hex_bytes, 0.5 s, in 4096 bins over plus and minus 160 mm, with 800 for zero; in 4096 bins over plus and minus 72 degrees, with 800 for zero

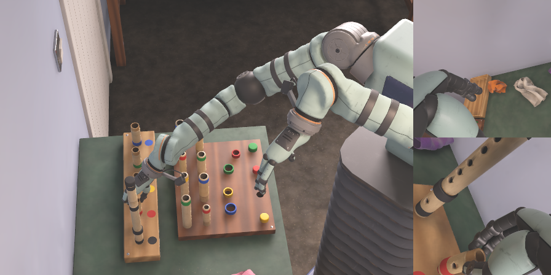R -211 1590 1091, -10 99 6, -85 -6 -52, 11, tips 13 27 105, 21 50 105, 5 51 106. L 128 1071 803, 0 100 0, 69 0 73, 81, tips 13 10 103, 18 -89 104, 3 -90 105. Base. Camera 1668, -1 77 64, 100 1 0

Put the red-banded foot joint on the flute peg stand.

80B7F9862800800800FFF7FA7CD81380280F8067FF81480F7FD8047FF800800800000800800800800800800800800800800800800
